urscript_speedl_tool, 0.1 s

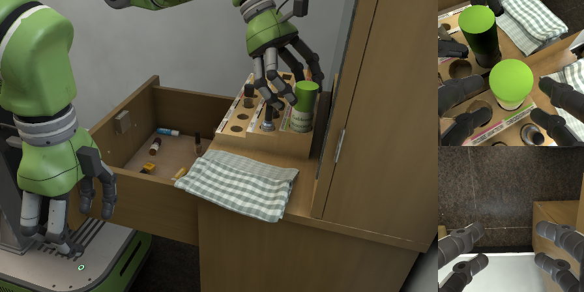R -184 358 321, 0 100 0, 30 0 95, 50, tips 18 -33 147, 18 33 147, -18 33 147, -18 -33 147. L 140 275 551, 43 77 -47, -74 0 -68, 53, tips 18 35 147, 18 -35 146, -18 -28 146, -18 29 146. Base. Camera 564, 1 57 82, 100 -1 0

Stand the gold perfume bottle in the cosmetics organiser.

speedl(in_tool([0.000, 0.000, 0.000, 0.00, 0.00, 0.00]), a=5) # right
rq_move(153) # right
set_thumb([0.000, 0.000, 0.000]) # right
set_index([0.000, 0.000, 0.000]) # right
set_middle([0.000, 0.000, 0.000]) # right
set_ring([0.000, 0.000, 0.000]) # right
speedl(in_tool([0.000, 0.000, 0.000, 0.00, 0.00, 0.00]), a=5) # left
rq_move(163) # left
set_thumb([0.000, 0.000, 0.000]) # left
set_index([0.000, 0.016, 0.000]) # left
set_middle([0.000, 0.000, 0.000]) # left
set_ring([0.000, 0.000, 0.000]) # left
set_base([0.000, 0.000, 0.00])
